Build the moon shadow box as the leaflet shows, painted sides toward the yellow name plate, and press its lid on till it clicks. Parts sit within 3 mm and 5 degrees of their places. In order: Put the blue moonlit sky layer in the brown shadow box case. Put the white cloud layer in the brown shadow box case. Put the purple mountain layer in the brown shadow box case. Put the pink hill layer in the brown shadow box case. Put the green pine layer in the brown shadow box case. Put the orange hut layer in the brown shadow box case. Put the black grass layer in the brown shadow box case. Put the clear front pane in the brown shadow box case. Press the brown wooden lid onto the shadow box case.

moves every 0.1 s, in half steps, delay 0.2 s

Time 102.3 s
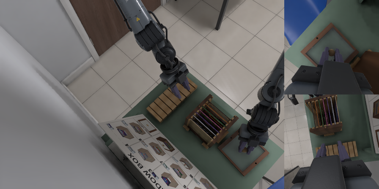C568 R513721338532588464426500433040e452628418 L573756284487589455404500528021e621676383

L500480500
L500458500
L500430500
L500408500
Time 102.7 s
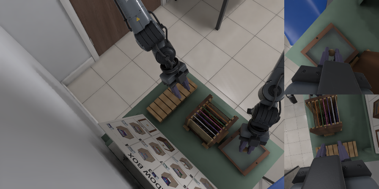C568 R513721338532588464426500433040e452628418 L574753284487589456404500528021e621676384

L500396500
L496394501
L476408515500498500500e552494467
L454430533
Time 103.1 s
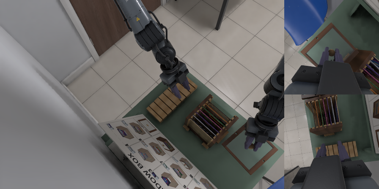C568 R513721338532588464426500433040e452628418 L573732285487589455404500528021e625674387

L445462547500496500500
L442490553500496500500
R500500500 L445502550
L458504537501498499500
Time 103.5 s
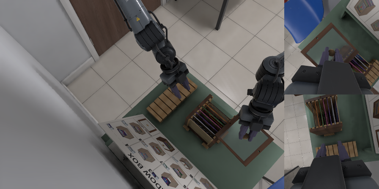C568 R513721338532588464426500433040e452628418 L563720293488588455403500526021e639673371

L470504526501496499500
L471502525
L468500525500500500500e457468372
L473502521500498500500e460452369
